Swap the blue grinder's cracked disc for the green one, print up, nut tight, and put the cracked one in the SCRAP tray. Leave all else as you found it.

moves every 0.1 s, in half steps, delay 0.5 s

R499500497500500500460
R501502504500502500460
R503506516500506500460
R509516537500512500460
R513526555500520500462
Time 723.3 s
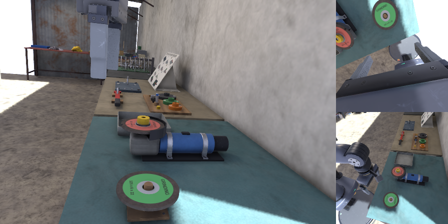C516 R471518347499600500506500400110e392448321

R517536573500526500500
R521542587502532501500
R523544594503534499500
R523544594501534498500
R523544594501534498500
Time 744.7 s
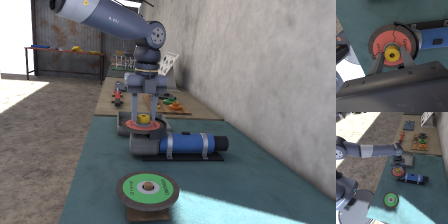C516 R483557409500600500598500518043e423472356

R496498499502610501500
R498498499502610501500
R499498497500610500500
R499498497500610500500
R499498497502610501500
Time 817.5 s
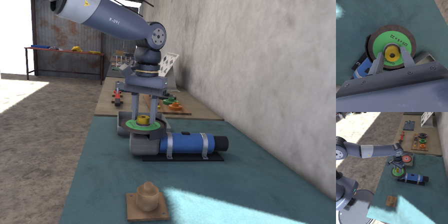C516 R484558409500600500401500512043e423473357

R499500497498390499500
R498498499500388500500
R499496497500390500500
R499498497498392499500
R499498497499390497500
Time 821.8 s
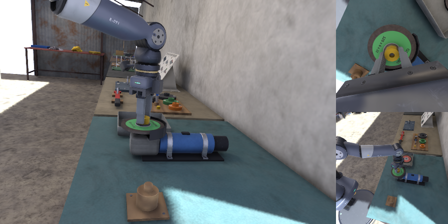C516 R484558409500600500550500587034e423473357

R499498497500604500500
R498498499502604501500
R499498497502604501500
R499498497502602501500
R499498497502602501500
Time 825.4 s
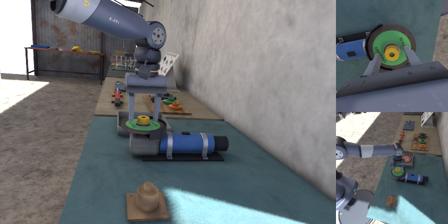C516 R484556409500600500405500470060e422472356

R498460499
R498482499
hold
hold
hold
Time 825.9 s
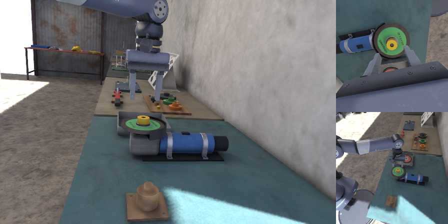C516 R483539409500600500405500470060e420469354

hold
hold
hold
hold
R499498497
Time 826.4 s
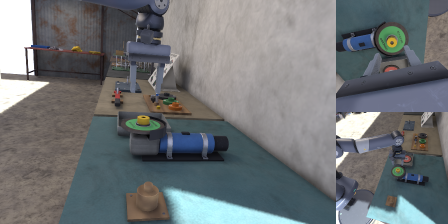C516 R483537409500600500405500470060e420469354

hold
hold
hold
hold
hold
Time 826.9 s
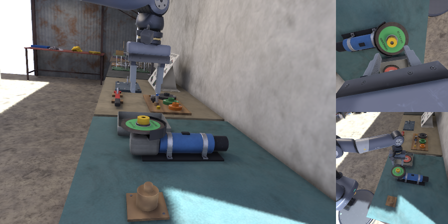C516 R483537409500600500405500470060e420469354

done
